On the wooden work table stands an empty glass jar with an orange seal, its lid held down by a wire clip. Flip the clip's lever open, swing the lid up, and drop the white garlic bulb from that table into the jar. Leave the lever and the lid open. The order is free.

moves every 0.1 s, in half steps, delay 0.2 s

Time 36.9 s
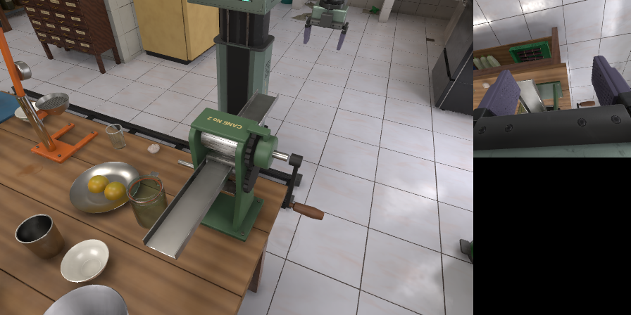C544 R572599478500600500591500458094e558551499

hold
B500505500
B500516500
B500531500
B500544500
B500553500
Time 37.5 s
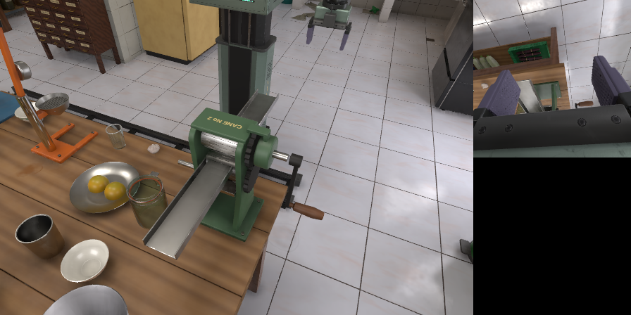C544 R578599475500600500591500458094e564551496

B500556500
B500554500
B499547500
B499536500
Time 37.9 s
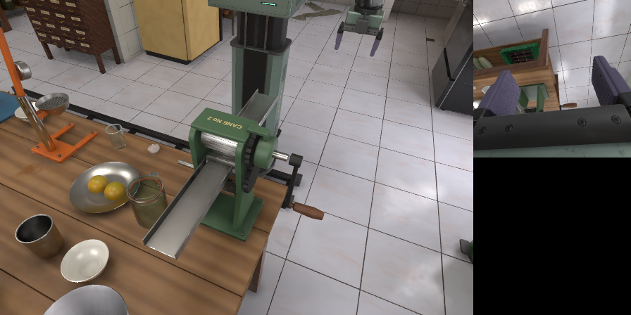C544 R600600465500600500591500458094e586551486

B501522500
hold
hold
hold
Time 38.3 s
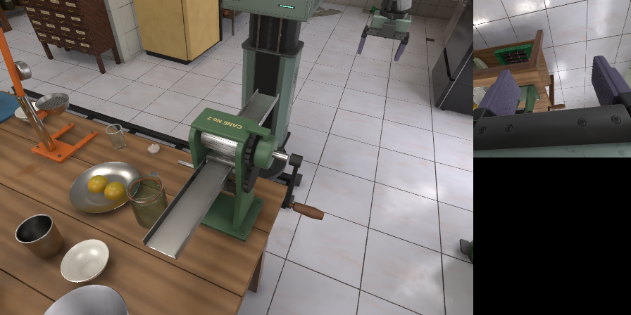C544 R610600460500600500591500458094e596551481

hold
hold
hold
hold
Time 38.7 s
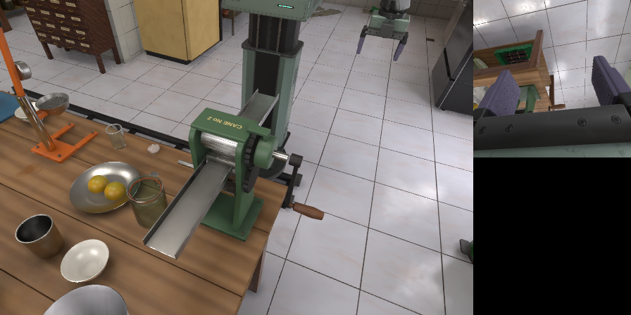C544 R609599461500600500591500458094e595551482

hold
R468500488497516502496
R433500474490534503491
R402498463486550503500
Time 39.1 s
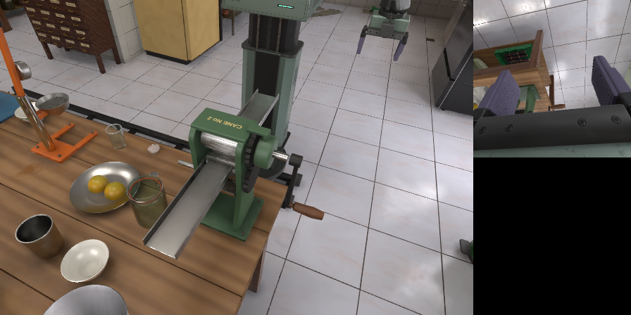C544 R607599460499600499589500454094e593551481

R383498455483560503487
R376496450482562501500
R374496451481564499496
R374496451477564497500
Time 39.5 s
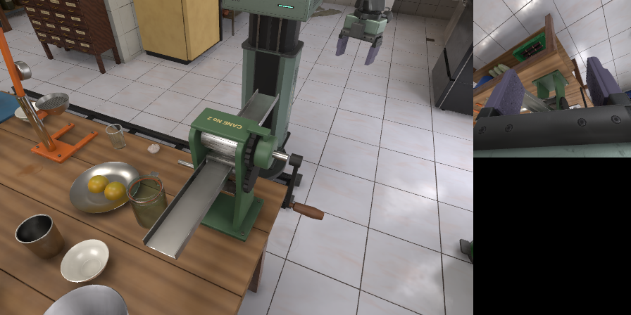C544 R580599449495599487557492418077e575551479

R374494451476562495495
R374492451478562494500
R374492451476562490496
R374490451475562489500
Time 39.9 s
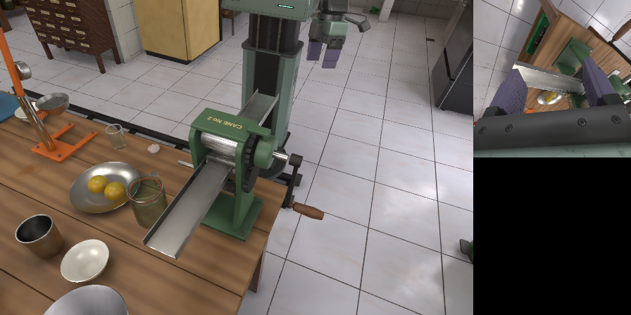C544 R555598440492597476519478404072e554551476

R374488451474562487495
R374488451475560484500
R374488451474558482497
R374486451473558481500
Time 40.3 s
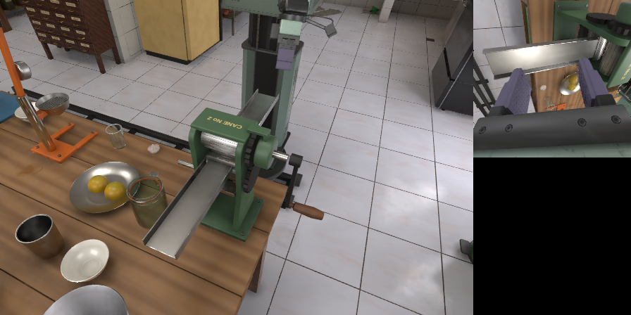C544 R524595428488592462466460415060e533551472

R376486450473558476500
R376484450472556474500
R374484451473554472500
R375484453472554470500
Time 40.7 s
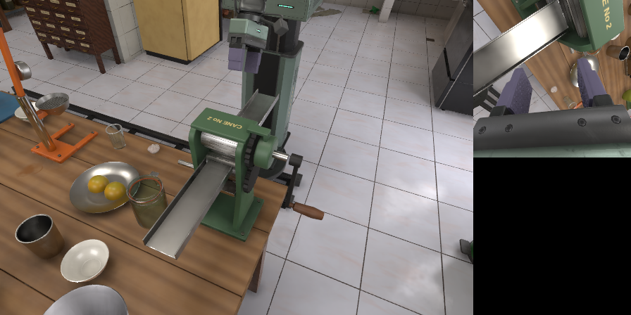C544 R497592417486586450427457447060e511551467

R377482452472554470500
R376480450473552467500
R377480452473548465500
R383480455473544465500
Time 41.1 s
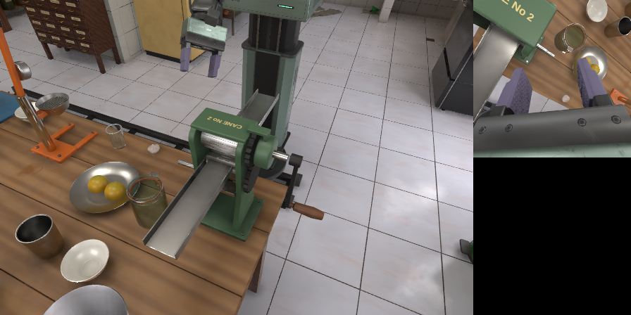C544 R470589407485578439405472488060e489551461

R394482458474540466500
R412484465480534472500
R433488474484524479500
R464492486491514489500
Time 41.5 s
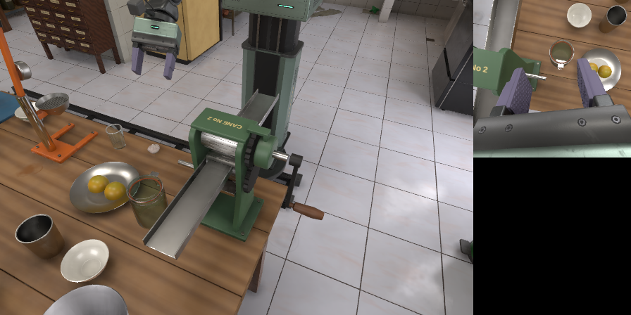C544 R450586399485572432401494516060e469551455

hold
hold
R500500500
hold
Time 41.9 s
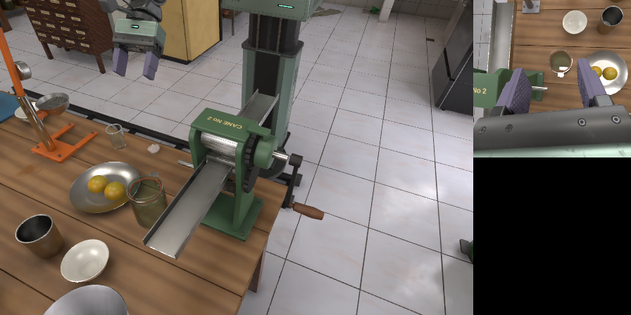C544 R446585397484570430402500522060e465551454

hold
R500502500
R500508500e498508501
R500516500e498516501
R500524500e498526501
R500532500e498534501
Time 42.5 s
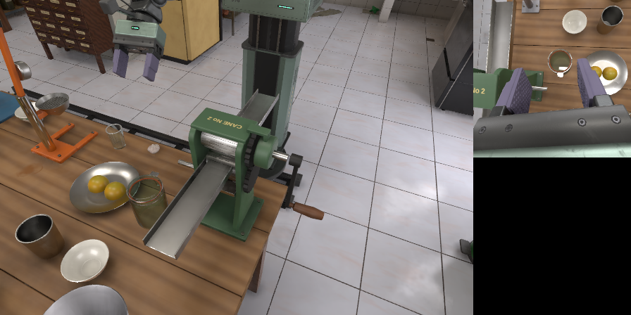C544 R446586397484570430402500522060e465552454

R500542500e497538499
R500548500e499542498
R500554500e498544497
R500556500e497544495
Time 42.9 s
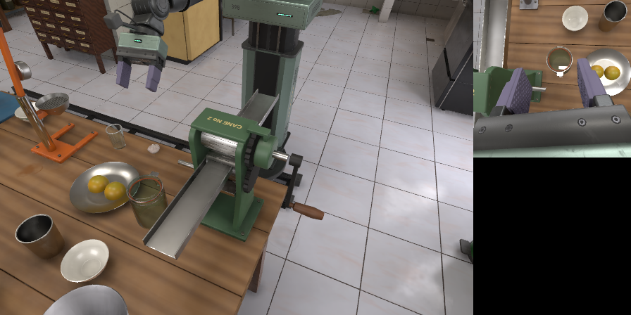C544 R446596397484570431402500522060e465561453

R500550500e499542498
R500550500496500500500e499542498
R500550500e497542499
R500552500e499542498
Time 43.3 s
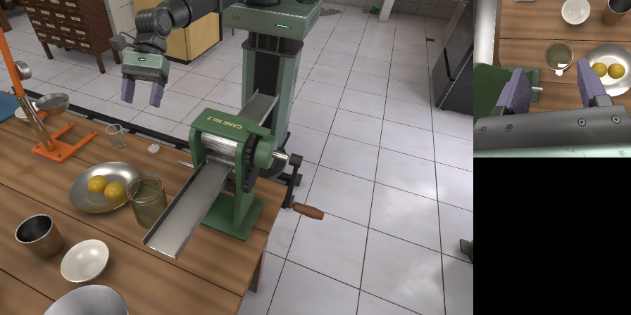C544 R446605397484571431402500522060e465571453

R500552500e499542498
R500552500e499542498
R500552500e499542498
R500552500e500542500
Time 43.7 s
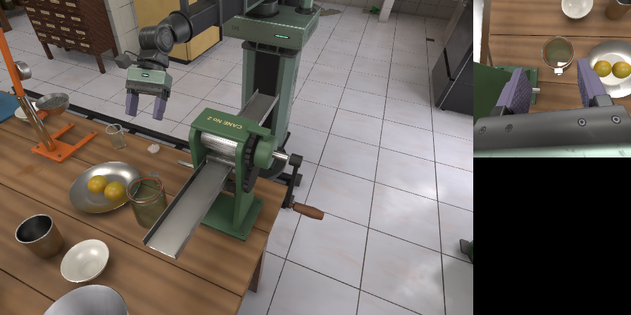C544 R446615397485571431402500522060e465581453

R500550500e500542500
R500550500e500542500
R500550500e500542500
R500550500e500542500
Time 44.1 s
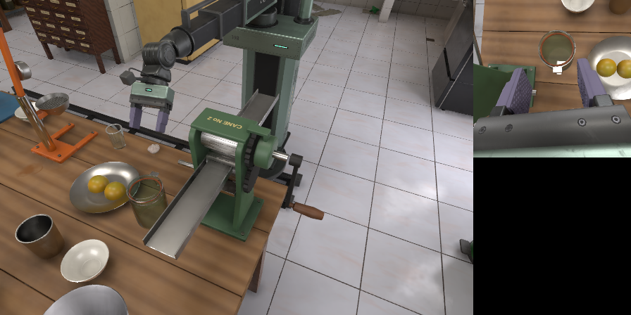C544 R446625397485571431402500522060e465591453

R500552500e499542498
R500550500e499542498
R500550500e500542500
R500550500e500542500
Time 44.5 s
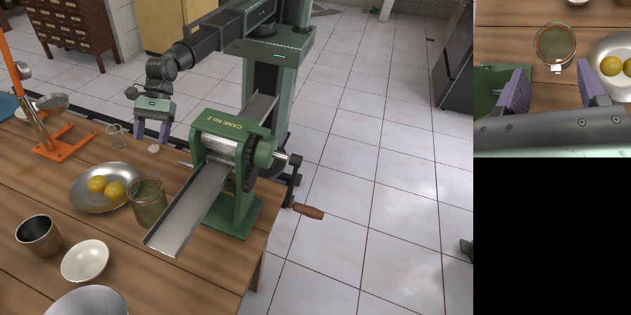C544 R446635397485571431402500522060e465601453

R500550500e499542498
R500552500e499542498
R500550500e499542498
R500548500e500542500
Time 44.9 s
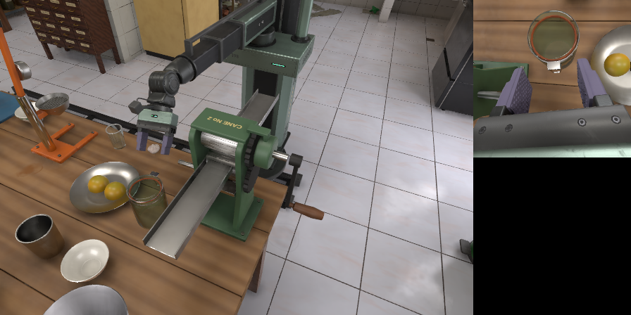C544 R446647397485571431402500522060e465611453

R500542500e499542503
R500534500e500538504
R500524500e499526503
R500512500e500512500
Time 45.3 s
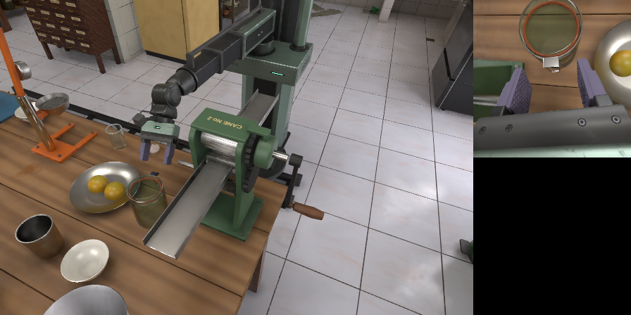C544 R446654397484570430402500522060e465620454

hold
hold
R503518498514502497500
R508536498530504492500
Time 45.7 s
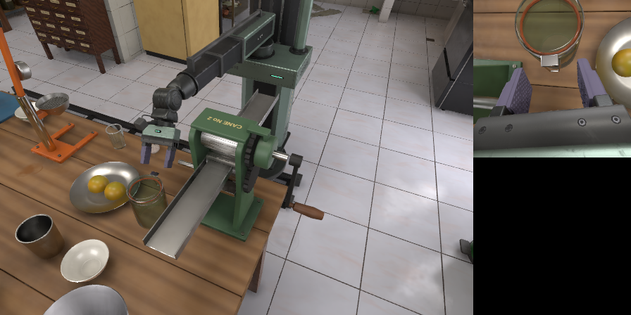C544 R446656397484570430402500522060e465622454

R505542497536504491500
R502538499538502490500
R499534498538500490500
R499528498536500491492
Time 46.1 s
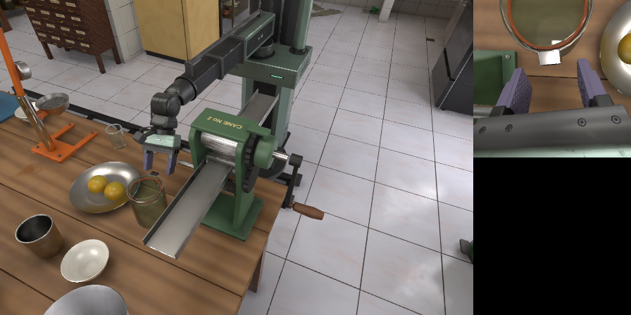C544 R447664397488586450403500524060e464622444

R499524498536500491500
R498520497538500490483
R498516497538500490500
R499510494536500491479
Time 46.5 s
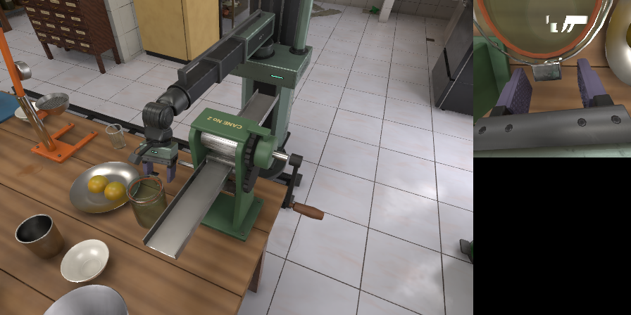C544 R446670396495598479403500524060e460622431

R498506492536500491500
R497502490535500492500
R499498494522500495500
R501498497
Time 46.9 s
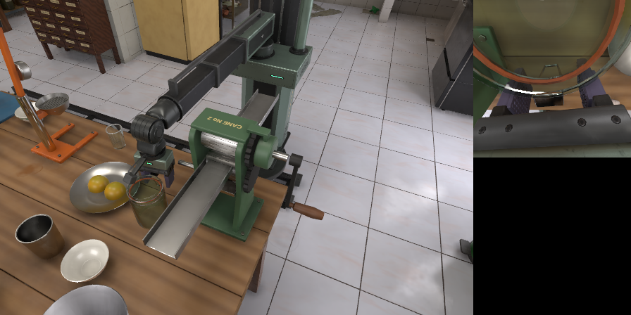C544 R446671395501600505403500525039e456622416

hold
R500502500500500500461
hold
hold
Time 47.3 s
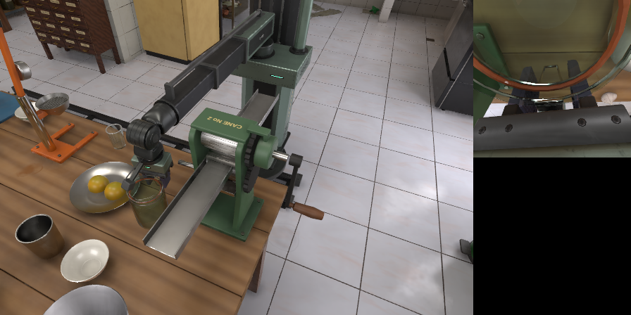C544 R446671395502600507403500525027e455622414

R501500497
R502500499502498499500
R503498505512498498500
R503496510522498495500
R503494510526500493500
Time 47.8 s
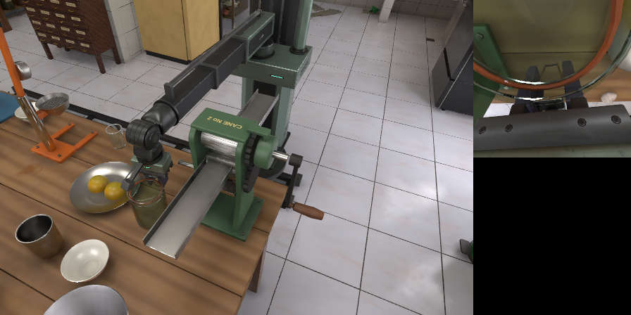C544 R446670395502600508403500525027e455622413

R504490511527500492500
R505488513528498493500
R504486511528498493518
R502490508
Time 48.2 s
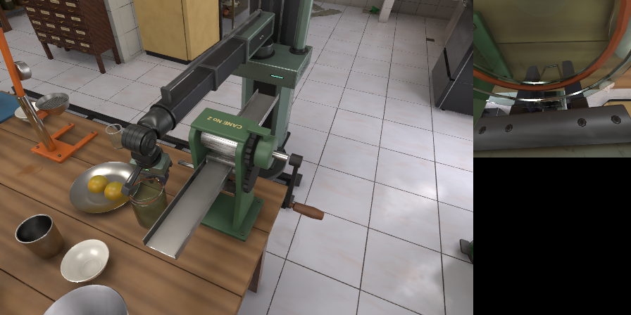C544 R447669397506597524403500525027e454622407

R500494504510500497500
hold
hold
hold
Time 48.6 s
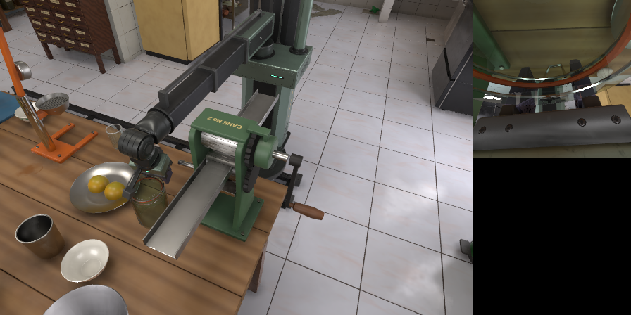C544 R447668398509594534403500525045e453622405

R501508506489500504497
R504514511474500507500
R506512515468500509500
R504510511468500509500
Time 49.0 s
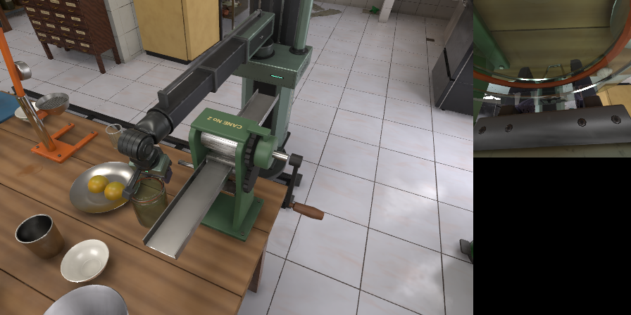C544 R447669399506597525403500525045e455622410

R503506510470500508497
R501504506472500507500
R501502502483500503497
R502500499494498501500
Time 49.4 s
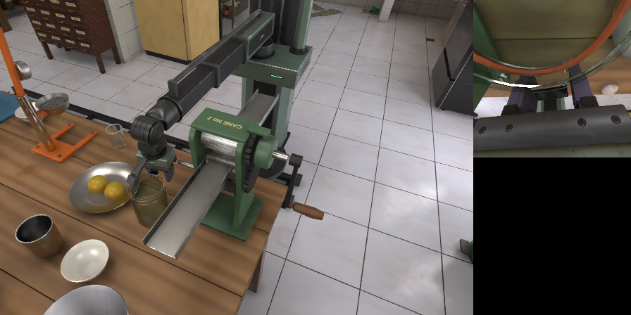C544 R448671401501600505403500525040e458622423

R500500500498498501497
R501500502
R500500500501502502497
hold
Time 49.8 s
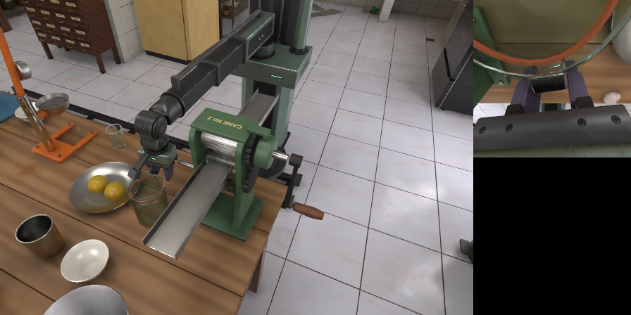C544 R448671402500600500403500524034e458622424

R502500499500500500497
hold
R502500499500500500497
hold
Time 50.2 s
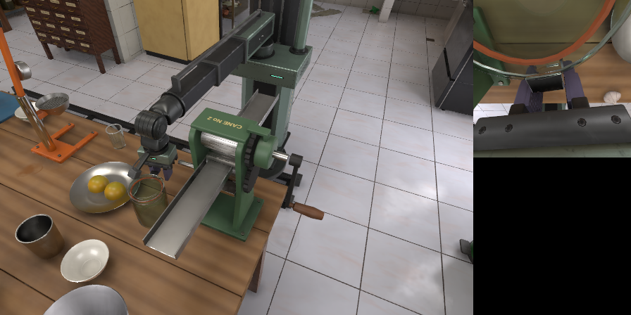C544 R448671402500600500403500525029e458622424

R500500500500500500497
hold
R502500499500500500497
hold
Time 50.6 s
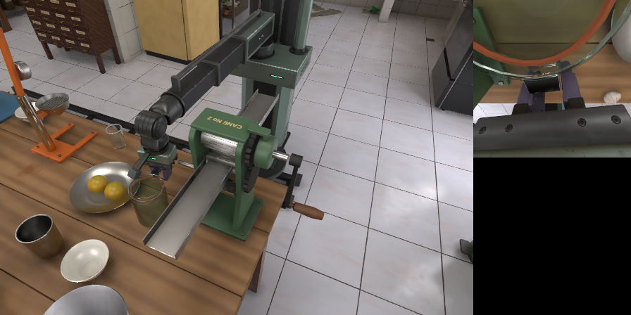C544 R448671401500600500403500524023e458622424

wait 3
R501500502489500504500
R503498505474500507500
R504494507468500509500
R502490508470500508500
R501490506473500508500
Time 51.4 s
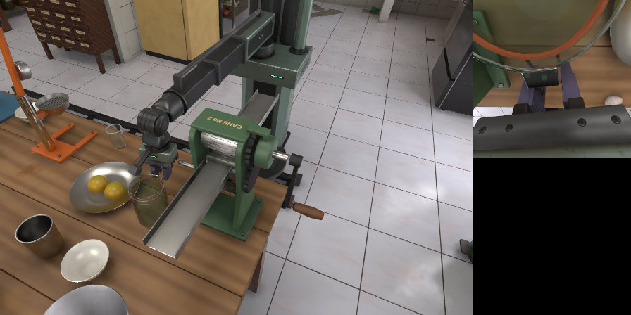C544 R448670402496599485403500524023e461622432

R500488504474500507500
R501486502476500506500
R501488502480500505515
R499492503488500502500
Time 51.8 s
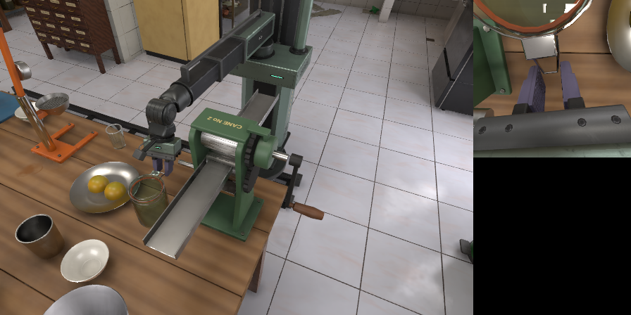C544 R449668403492594466403500524023e464622442

R498496501
R500498500498500501500
hold
hold
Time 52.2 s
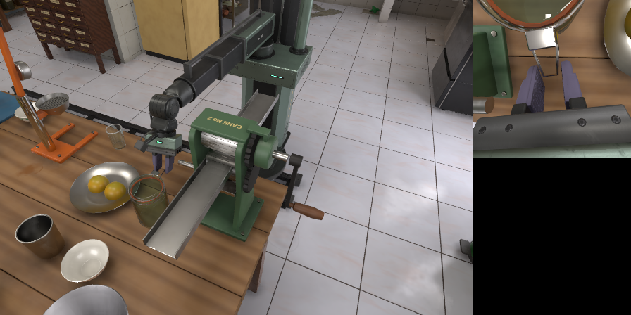C544 R448667403490592461403500524038e464622445

hold
hold
R495494480492500502500
R490488462484500504497
R490478462474500507500
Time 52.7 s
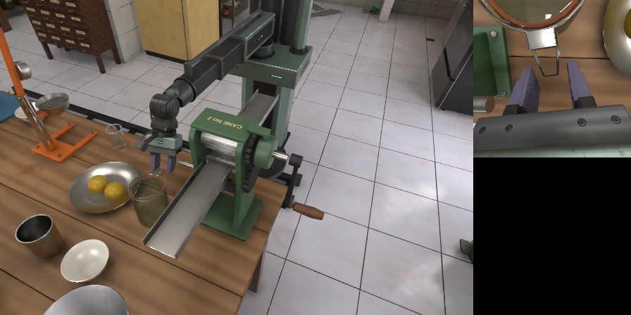C544 R448666401490590458403500524038e464622444

R491468468465500508500
R492464470465500508500
R491466468470500508500
R495478480481500506500
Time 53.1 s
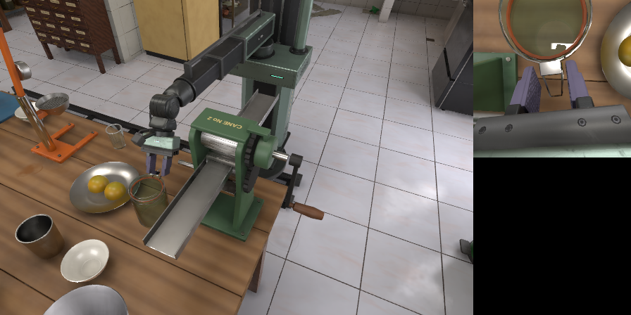C544 R446659393485577438403500524035e464622445

hold
R500498500
R500500500499500498497
R500500500500500500496
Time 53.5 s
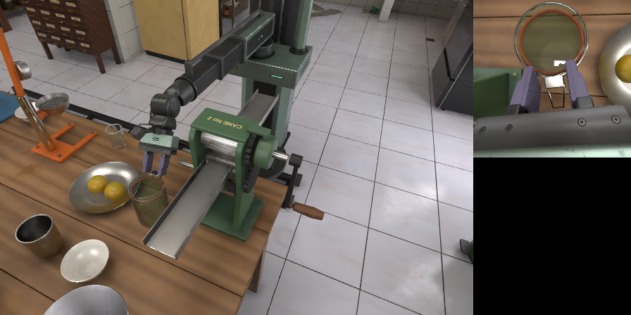C544 R445657391483573433403500524035e465622446

R500500500500500500500
hold
hold
R500500500500500500497
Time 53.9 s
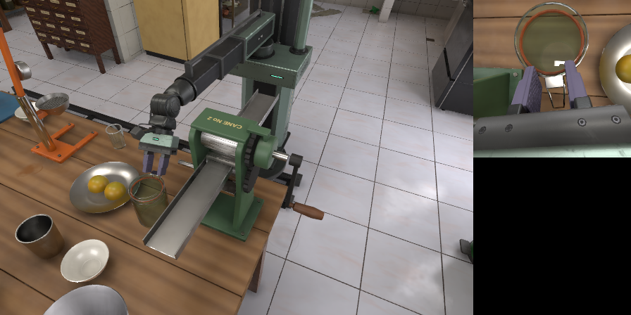C544 R445657391483573433403500524031e465622446

hold
R500500500500500500497
hold
R500500500500500500497
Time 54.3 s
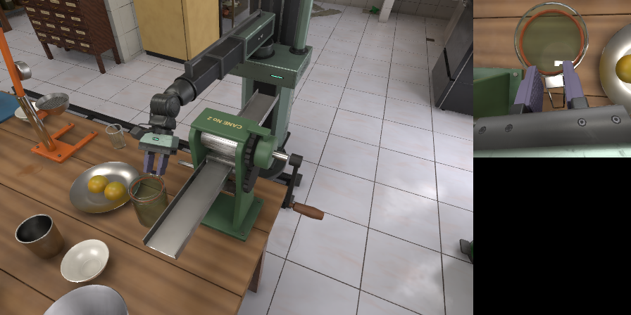C544 R445657391483573433403500524025e465622446

hold
hold
R500498500498500501500
R499486498490500503500
R501472497478500505500
